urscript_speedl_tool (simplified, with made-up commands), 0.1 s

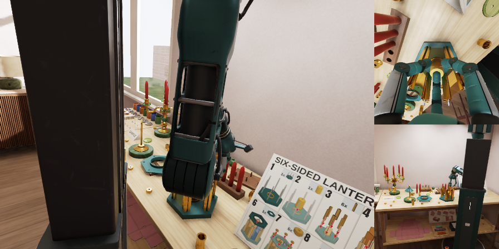R 141 382 612, -1 100 2, -78 0 -63, 24, tips 0 -21 153, 17 10 152, -18 10 152. Base. Camera 544, 3 33 95, 100 -9 0

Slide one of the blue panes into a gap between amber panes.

speedl(in_tool([0.062, -0.164, -0.125, 0.05, 0.11, 0.25]), a=5)
rq_move(214)
set_thumb([0.000, 0.000, 0.000])
set_index([0.000, 0.000, 0.000])
set_middle([0.000, 0.000, 0.000])
set_base([0.000, 0.000, 0.00])
